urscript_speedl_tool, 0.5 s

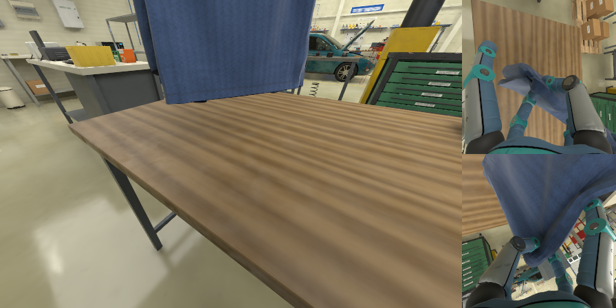R 107 -231 351, -15 76 64, -18 -65 73, 4, tips 0 -1 121, 76 0 122, 0 17 123, -75 0 122. L -95 -227 302, -15 76 63, -18 -65 74, 4, tips 0 14 123, 75 0 122, 0 -3 120, -82 0 120. Base. Head 0 34. Camera 192, 0 57 82, 100 0 0

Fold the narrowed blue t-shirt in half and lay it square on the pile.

speedl(in_tool([0.013, -0.022, -0.018, -0.12, -0.25, 0.28]), a=5) # right
rq_move(255) # right
set_thumb([0.000, 0.000, 0.000]) # right
set_index([0.000, 0.000, 0.000]) # right
set_middle([0.000, 0.000, 0.000]) # right
set_ring([0.000, 0.000, 0.000]) # right
speedl(in_tool([0.004, 0.038, 0.032, -0.11, -0.25, 0.28]), a=5) # left
rq_move(255) # left
set_thumb([0.000, 0.000, 0.000]) # left
set_index([0.000, 0.000, 0.000]) # left
set_middle([0.000, 0.000, 0.000]) # left
set_ring([0.000, 0.000, 0.000]) # left
set_base([0.000, 0.000, 0.000])
set_head([0.00, 0.00])
